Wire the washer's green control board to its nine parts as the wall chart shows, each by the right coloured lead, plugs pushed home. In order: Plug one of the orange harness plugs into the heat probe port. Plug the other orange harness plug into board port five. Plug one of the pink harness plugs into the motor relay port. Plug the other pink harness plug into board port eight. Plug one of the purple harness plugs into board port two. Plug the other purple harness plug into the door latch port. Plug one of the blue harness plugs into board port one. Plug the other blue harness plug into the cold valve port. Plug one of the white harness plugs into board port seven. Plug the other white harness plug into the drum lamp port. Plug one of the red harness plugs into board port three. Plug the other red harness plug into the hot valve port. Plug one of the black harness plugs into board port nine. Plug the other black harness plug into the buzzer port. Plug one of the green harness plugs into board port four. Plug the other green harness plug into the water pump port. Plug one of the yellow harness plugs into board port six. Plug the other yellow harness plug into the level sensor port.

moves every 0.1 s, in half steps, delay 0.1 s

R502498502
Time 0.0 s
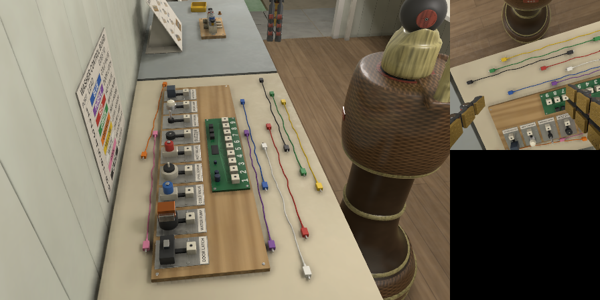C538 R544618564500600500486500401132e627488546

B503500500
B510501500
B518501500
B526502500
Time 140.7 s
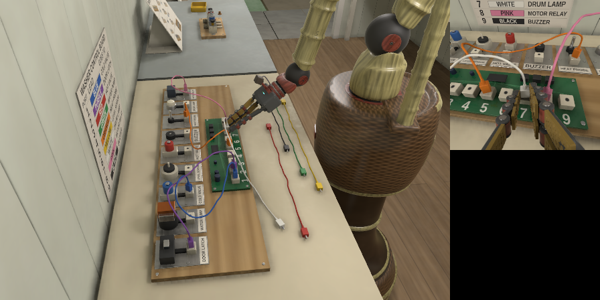C538 R508684524421558478472499596017e596545536

hold
hold
hold
hold
R514486504500498500500
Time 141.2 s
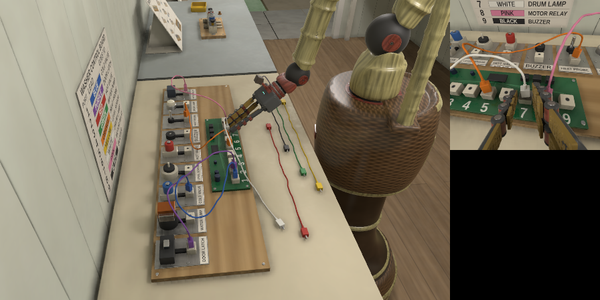C538 R508684524422558477472500596027e596545536

R528474509502496502500
R546456507510484504500
R556444499518468508500
R550446481528450515500
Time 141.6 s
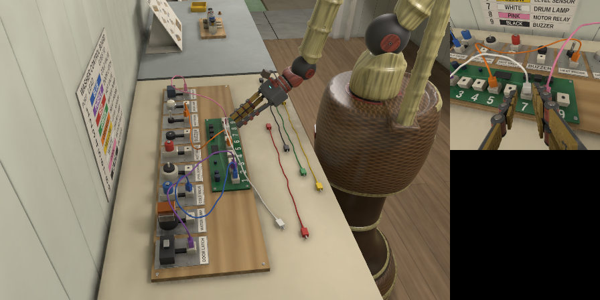C538 R514679525422557475467496594027e601541537

R537458463535438521500
R525470451539432525500
R521478445539430527500
R520482438537430529500
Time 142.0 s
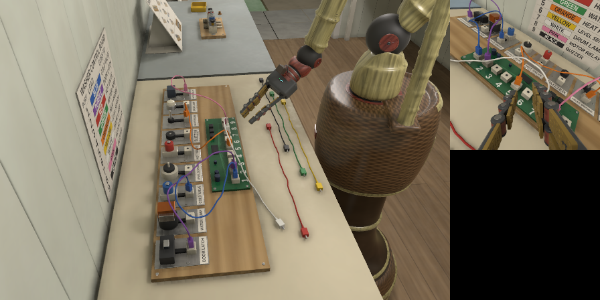C538 R523670516429555456432464564027e609535537

R518486434537430531500
R518490434535430533500
R516492432533430535500
R514492432531432537500
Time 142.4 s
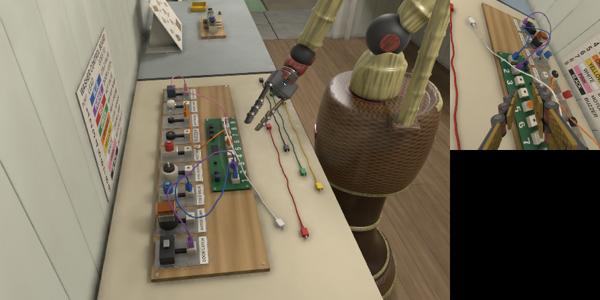C538 R526668502444555438424436513027e610536536

R514494430529432539500
R514496430529432541500
R516498430527432541500
R514496430525432541500
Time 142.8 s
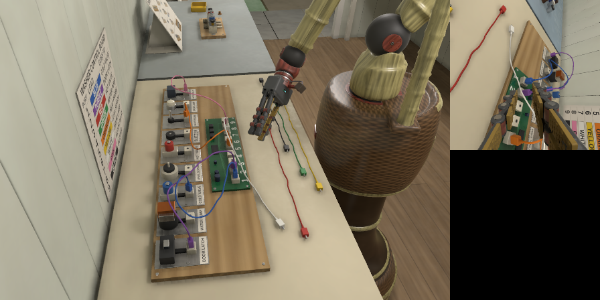C538 R529667487461557427451421464027e609539534

R514498432523432543500
R514500432521432545500
R514500430519432544500
R514500430517432544500
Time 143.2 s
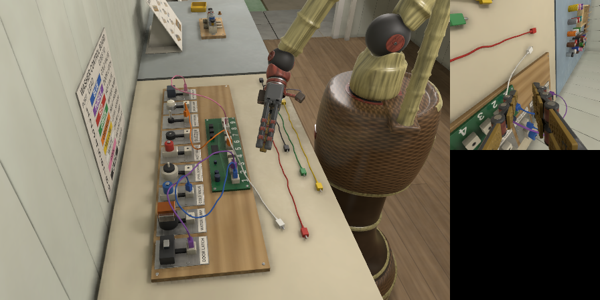C538 R531668472481561423501421438027e607541531

R512502430515432544500
R512502430513430544500
R512504430511430544500
R512504432509430544500
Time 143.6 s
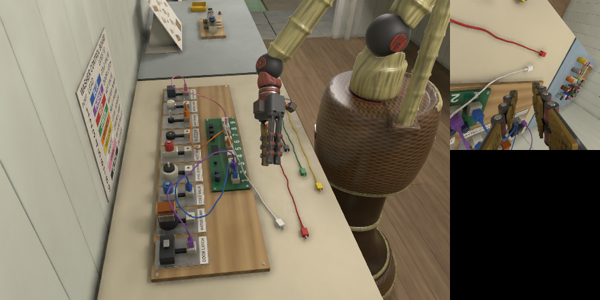C538 R533669457500566425556438445027e602545527

R512506432507432544500
R512506434505432542500
R512508434505430542500
R510512436503430542500
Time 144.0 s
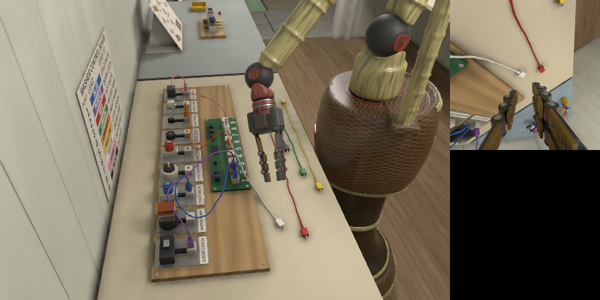C538 R536671443515572433591464481027e596549520

R510516440503430540500
R509522448501434536500
R509528456499442532500
R509538472499458524500
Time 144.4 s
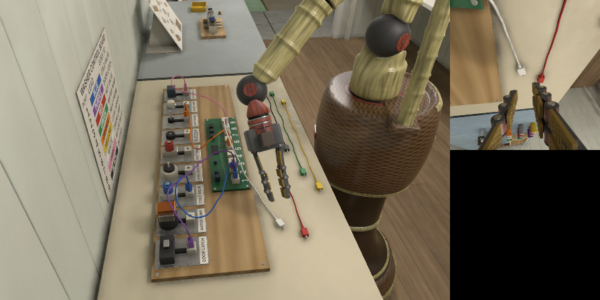C538 R537676430525579445595490530027e590554511

R506544486500472516500
R504538496500486508500
R502524500498496504500
R502508502
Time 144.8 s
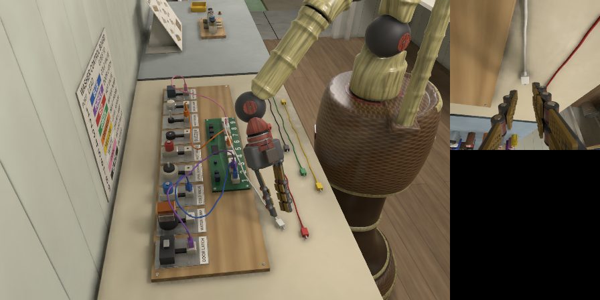C538 R538685427527582450588499547027e586560506

hold
hold
hold
R502502500
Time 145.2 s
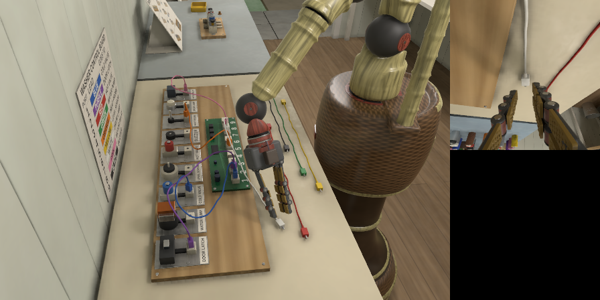C538 R538686427527582449588500547027e586561506

R502508500
R502516502502502500500
R502520502
R504520502
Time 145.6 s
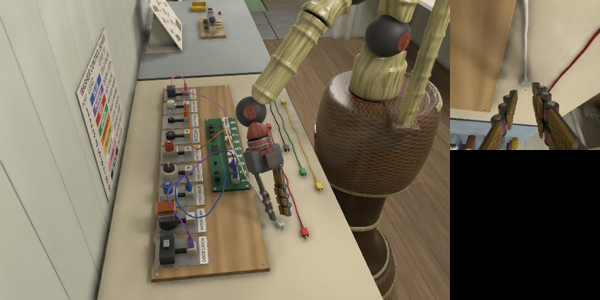C538 R538689427526582450589500546027e585562505

R504518502
R502512502
R502506502
hold
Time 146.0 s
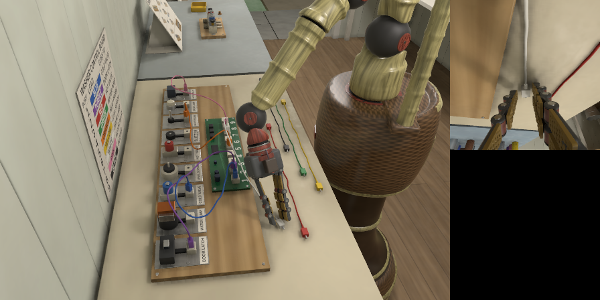C538 R538693427526582450589500546027e584565504

hold
R502500504
R500500506
R500500508
hold
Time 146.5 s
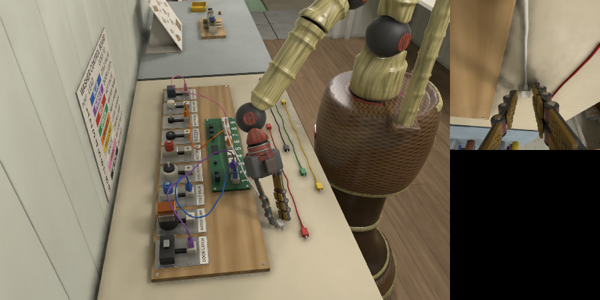C538 R537693427526582449589500546027e583565504

R502500504500500500500
hold
R504500502500500502473
hold
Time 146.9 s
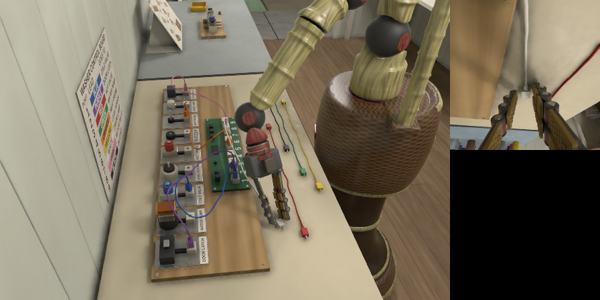C538 R537693427527582449589499546027e583565504

hold
R502500502500500500500
hold
hold
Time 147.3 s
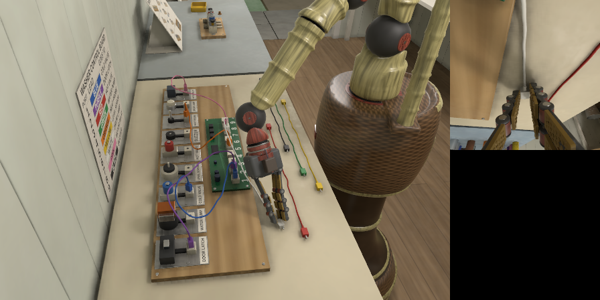C538 R537693427527582449589499546017e583565504

R502498502
hold
hold
hold
R502484504
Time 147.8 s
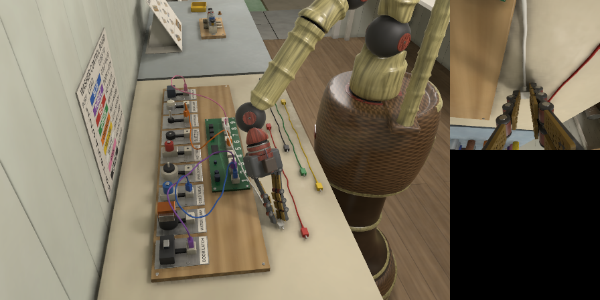C538 R537693427526582449589500546016e583565504

R500466508502500502500
R494440518506498506500
R487420530512498508500
R479408545518498510500
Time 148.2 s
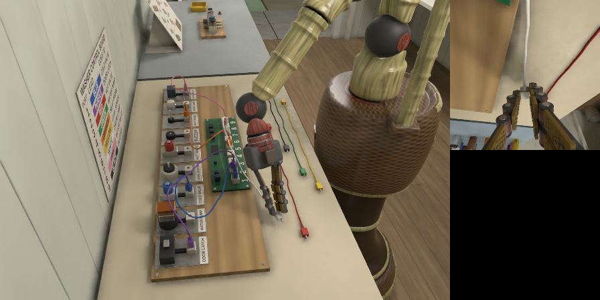C538 R536685430524584451589501546016e586561506

R473404557522498515500
R468408567524498517500
R466412571528498517500
R462418575530500519500
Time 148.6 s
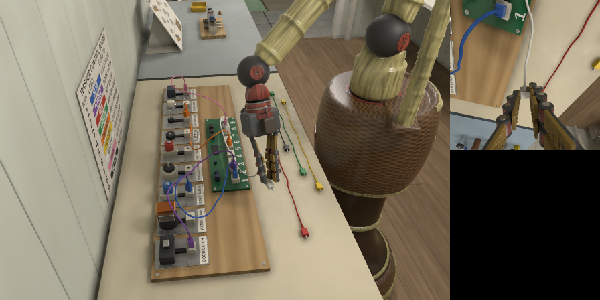C538 R530666442514592464588504547016e594547512

R460422579530500519500
R460428583531500521500
R458432585531502521500
R456438589533504523500
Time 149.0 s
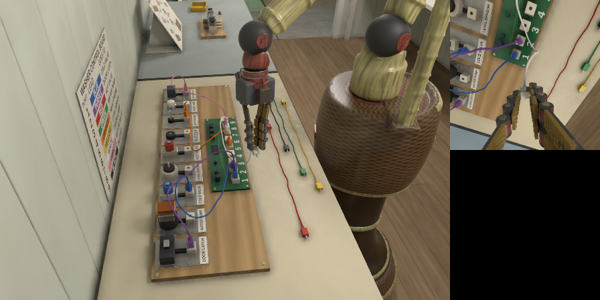C538 R523653457502598482588507548016e601537517

R456444593533502523500
R454450595533502523500
R453456597533502523500
R453464601533502523500
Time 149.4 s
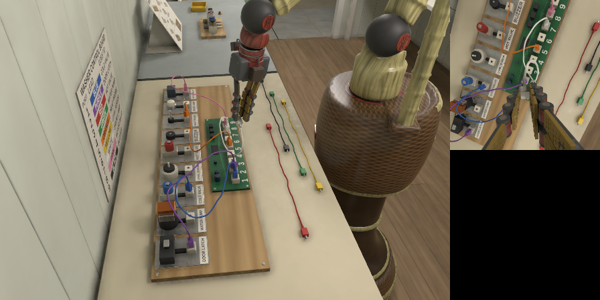C538 R511640478484599507587511548016e606532521

R451468603533502523500
R451474603531502521500
R451480603531500521500
R449488607531498521500
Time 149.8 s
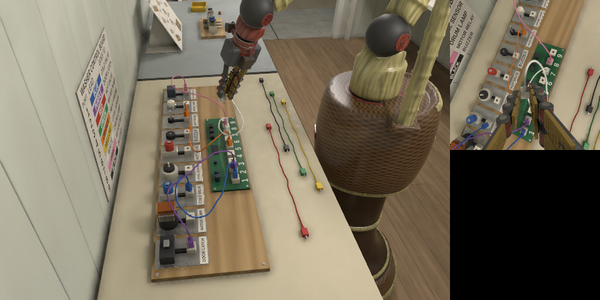C538 R501635499470591528585513550016e608532523

R449492607532496519500
R451498607530496519500
R451506605528494517500
R453514605528492517500
